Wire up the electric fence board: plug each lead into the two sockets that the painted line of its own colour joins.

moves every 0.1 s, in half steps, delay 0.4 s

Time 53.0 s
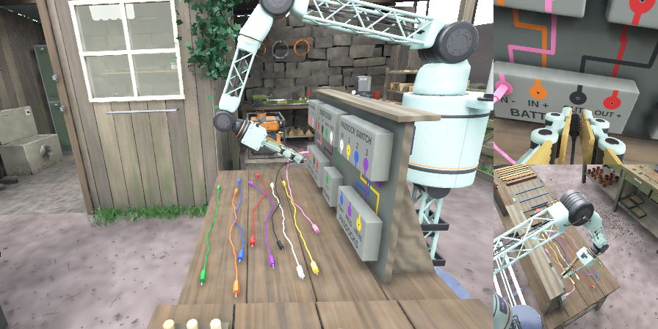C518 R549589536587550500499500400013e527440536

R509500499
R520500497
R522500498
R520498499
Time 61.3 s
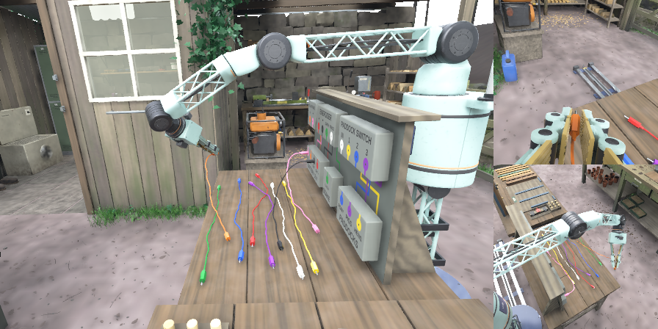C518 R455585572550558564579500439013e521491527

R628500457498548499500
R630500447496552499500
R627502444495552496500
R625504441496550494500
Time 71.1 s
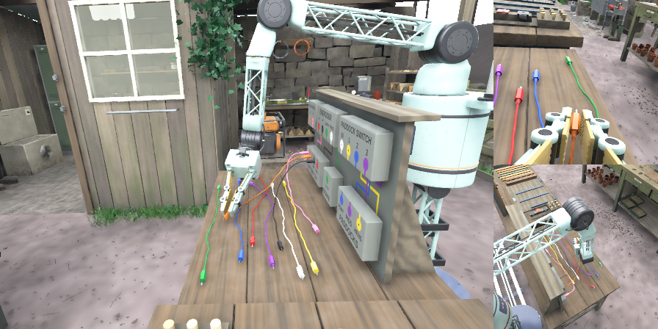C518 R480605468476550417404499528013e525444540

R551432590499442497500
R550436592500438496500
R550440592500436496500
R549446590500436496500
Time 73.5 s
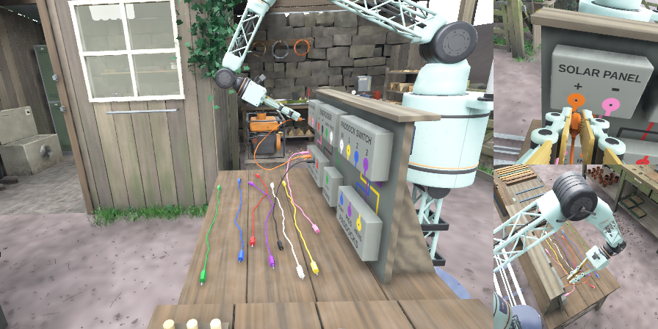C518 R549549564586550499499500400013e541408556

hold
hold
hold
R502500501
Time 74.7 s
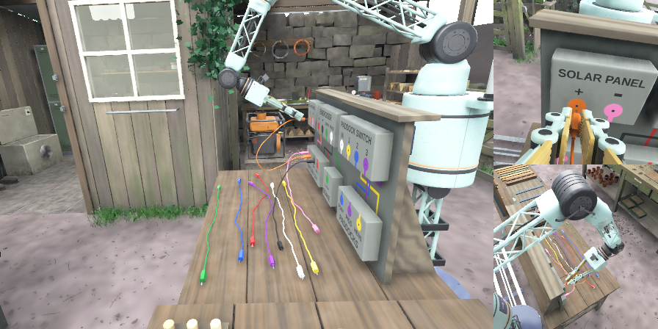C518 R553549565587550499499500400013e542406556

R526500499
R526500499
R522500500
R517500500500500496500
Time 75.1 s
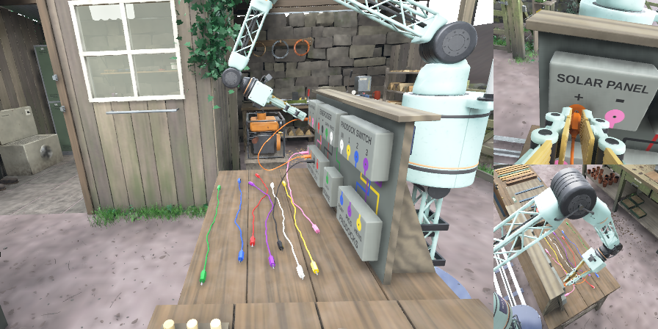C518 R556549565586550499499500400013e543404556

R508500501
R498500499
R497500501
R497500501
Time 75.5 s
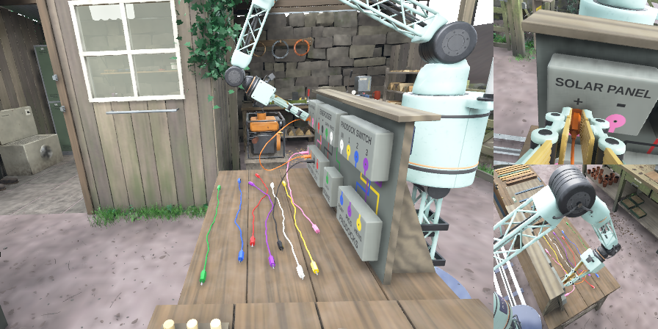C518 R558549565585552499499500400013e544402556

hold
hold
R497500501500498500510
hold
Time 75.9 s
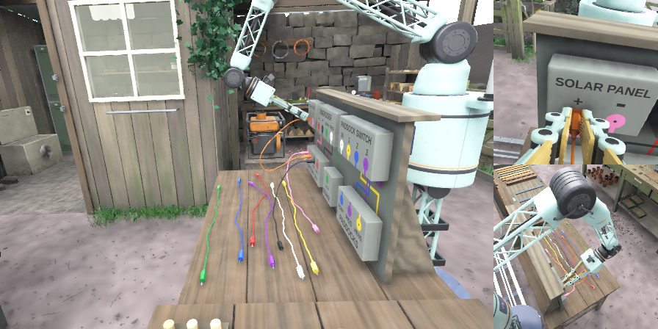C518 R557549565587550499499500400013e543405557

hold
hold
R487492499500500500520
R463478496
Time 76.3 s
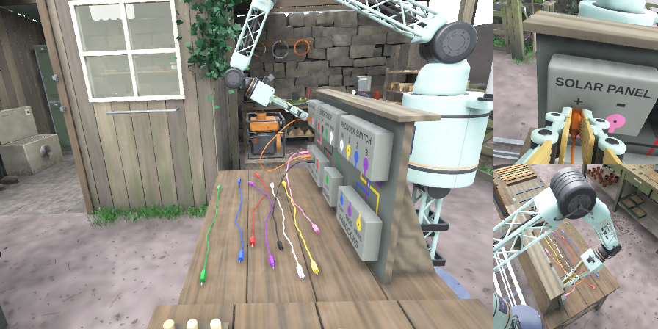C518 R557549565587550499499500400018e543405556

R436466488500504500500
R412460477500508500500
R397466461500514500500
R390476441501522498500
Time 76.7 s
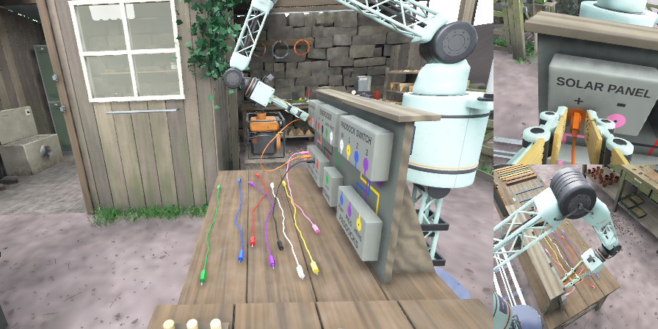C518 R555547565587550499499500400039e543404556

R398490420499528497500
R412508404499534497500
R430520392498538499500
R449532382498542499500
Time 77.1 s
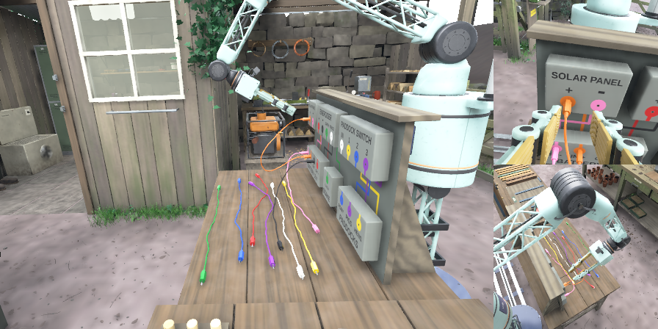C518 R536540558586551493492500400043e540409553

R466540376497546501500
R480546374497550501500
R488548375497552501500
R494550376497552503500
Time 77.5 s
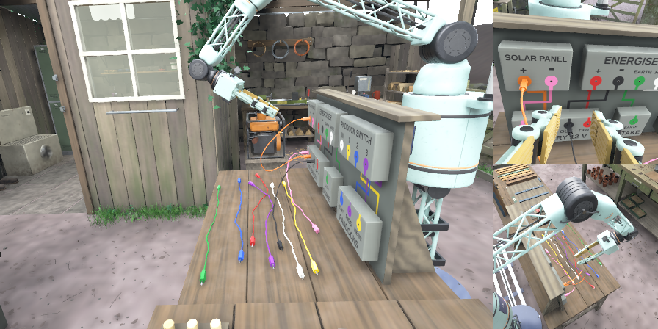C518 R518541538583550475470501405043e534420550

R499552375497552503500
R502552377499554504500
R504558377499552504500
R505562380500550504500
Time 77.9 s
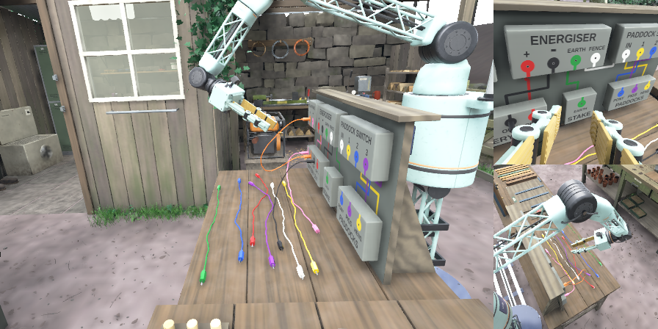C518 R515551511571549450442502419043e533421547

R504568384501550503500
R505574386501548503500
R505580391500544504500
R506588395501540503500
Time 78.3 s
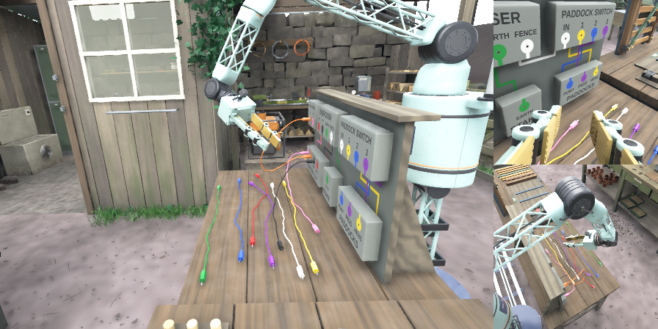C518 R516563485550549429418501443043e534420541

R505590403501536503500
R505590414501530503500
R504586427501522503500
R503580441502516501500
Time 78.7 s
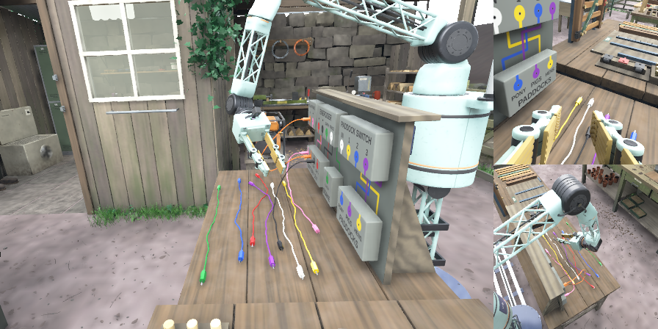C518 R516579461526549417405501470043e531427530

R501568453502510501500
R501554464
R502536477
R502518490
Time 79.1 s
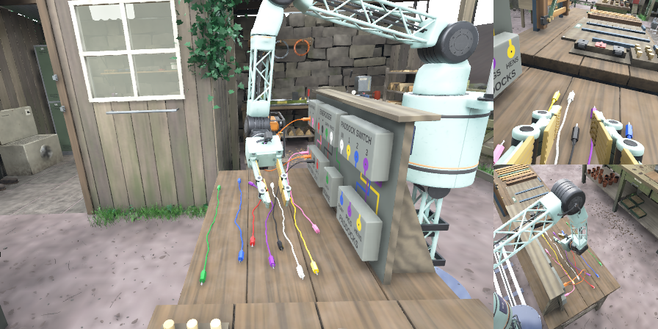C518 R517597444512549414401501487043e527441518

hold
hold
hold
R502516490500500500480
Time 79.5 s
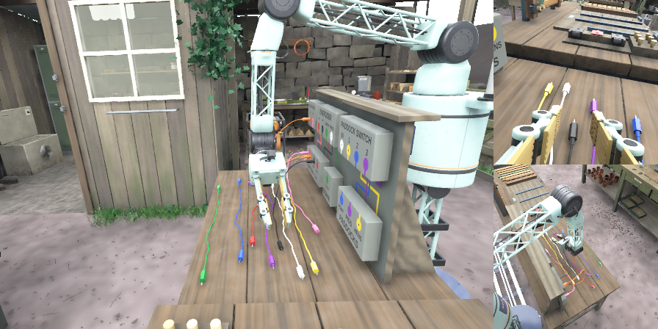C518 R517607437509549414401501490043e526448513

R502532479
R502538477
R501532485
R501526492
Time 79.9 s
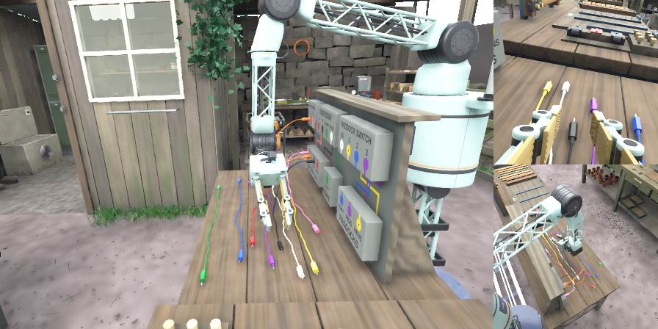C518 R517607437508550414400500490043e526449512

R500522494
R501512496
hold
hold
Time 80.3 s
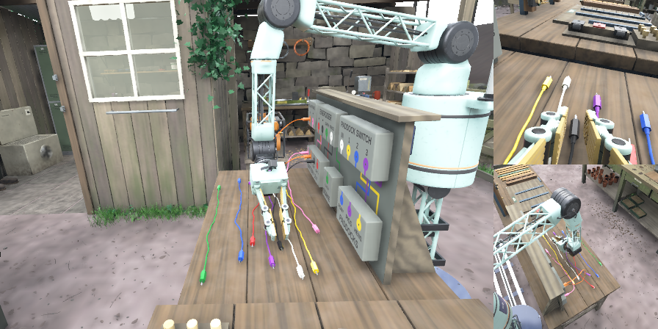C518 R518614433509549414401501490023e525456509

R500500500502500501476
hold
hold
hold
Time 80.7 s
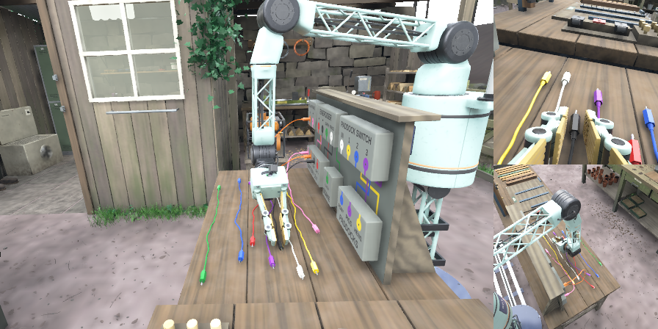C518 R518617432509549413400500490023e525458508

hold
hold
hold
hold
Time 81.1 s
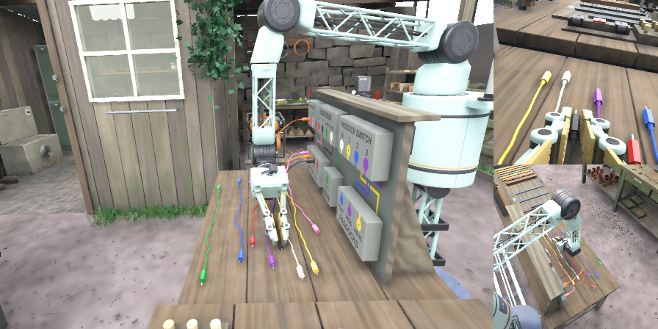C518 R518617432509550414400500490013e525457508

R501474509
R501446520
R505420538500492500500
R509408550500480500500
R512400563499466497500
R517398568499454497500
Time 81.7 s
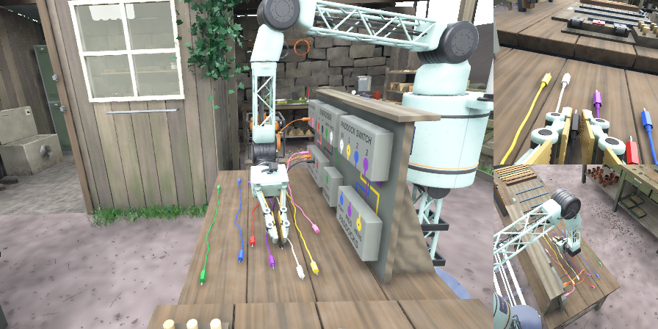C518 R518611434508550414400500491013e526452510

R518406576499444497500
R519412578499440497500
R519420578500438496500
R518426576500438496500
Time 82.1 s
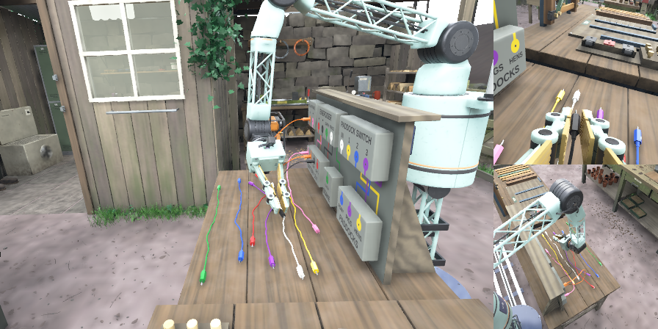C518 R521591447523551417404499472013e529433520

R516434577501438496500
R514436580501440496500
R515438585501438496500
R513442589500438496500
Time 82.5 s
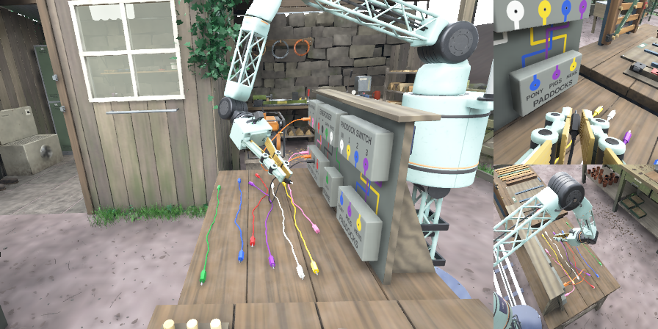C518 R524573463555551434423499436013e532425523

R515446596501438496500
R518448605501440496500
R532454600503446497500
R547460589503454497500
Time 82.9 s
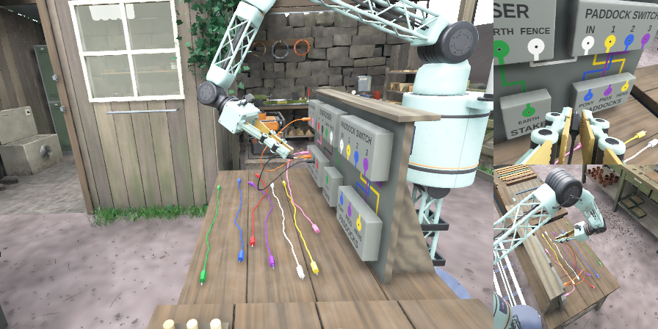C518 R527560481577551461456498410013e533422520

R563472565503466497500
R570484542503478497500
R564494522
R552498509503494499500
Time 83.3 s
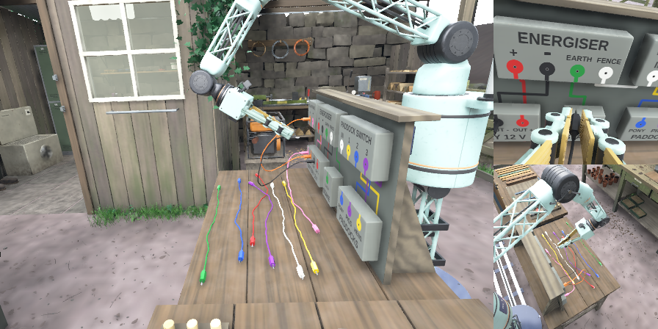C518 R534550501585551490489498401013e536416518

R529500503
R511500500
hold
hold
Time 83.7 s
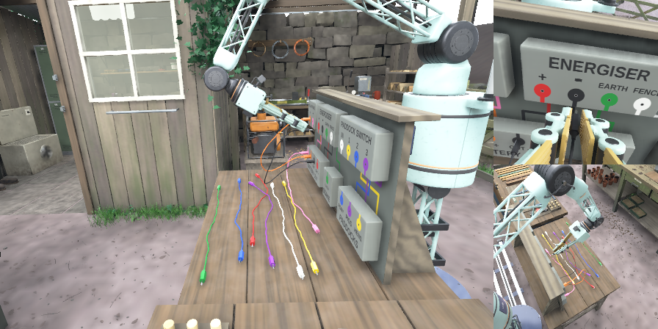C518 R547548507586550498498499400013e540408517

hold
hold
hold
hold
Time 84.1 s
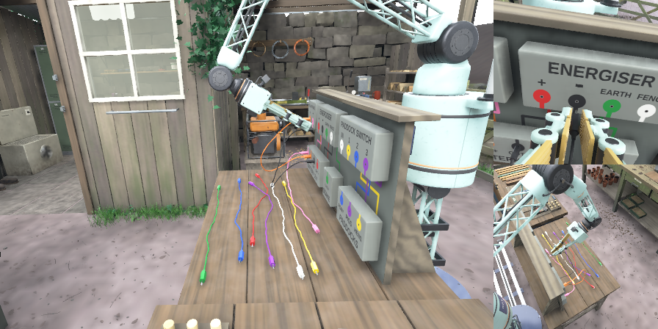C518 R548548507586550499499500400013e541408516

hold
hold
R511500500
R522500500
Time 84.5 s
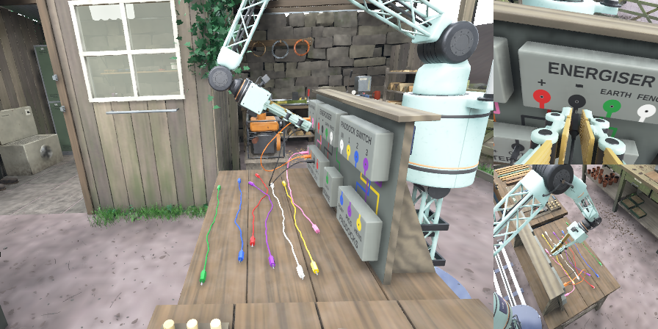C518 R548548507586550499499500400013e541408516

R525500501
R519500501
R515498499
R513498499
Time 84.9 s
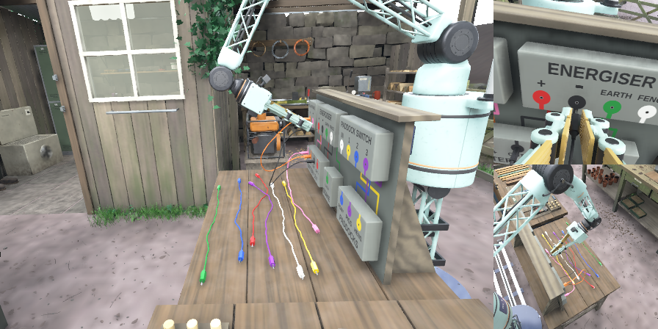C518 R551548507587550499499500400013e541407516

R515500499
R522500500
R528500500
R530500501
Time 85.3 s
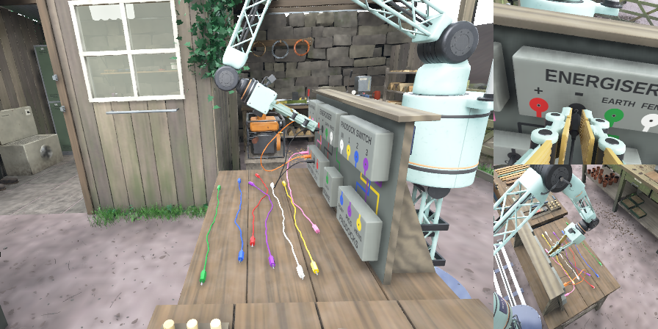C518 R554548507586550499499500400013e542405516

R528500500
hold
R508500501
R497500501
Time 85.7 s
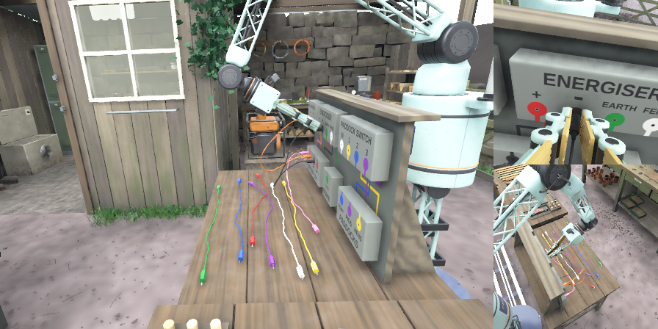C518 R557548507586552499499500400013e544402516

R496500500
hold
hold
hold
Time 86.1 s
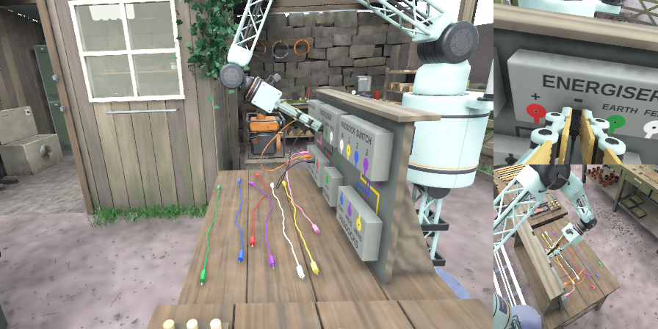C518 R557548507586551499499500400013e543403516

R497500501500500500510
hold
hold
hold
